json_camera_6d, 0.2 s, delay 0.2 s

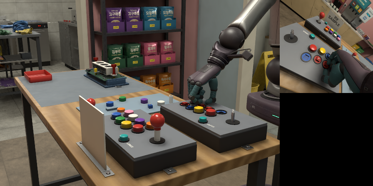R 198 42 1012, -1 97 25, -89 11 -44, 7, tips 17 29 106, 20 58 99, 7 43 74, -10 40 66, -21 39 60. Camera 363, -1 -96 -28
{"arm": {"position": [0.198, 0.042, 1.012], "rotation": [0.455, 0.230, -0.860, -0.891, 0.105, -0.442], "gripper": 0.007, "thumb": [0.017, 0.029, 0.106], "index": [0.020, 0.058, 0.099], "middle": [0.007, 0.043, 0.074], "ring": [-0.010, 0.040, 0.066], "little": [-0.021, 0.039, 0.060]}}

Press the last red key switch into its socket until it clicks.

{"arm": {"position": [0.199, 0.023, 1.016], "rotation": [0.440, 0.241, -0.865, -0.898, 0.131, -0.421], "gripper": 0.025, "thumb": [0.016, 0.022, 0.108], "index": [0.014, 0.082, 0.111], "middle": [0.007, 0.043, 0.074], "ring": [-0.010, 0.040, 0.066], "little": [-0.021, 0.039, 0.059]}}
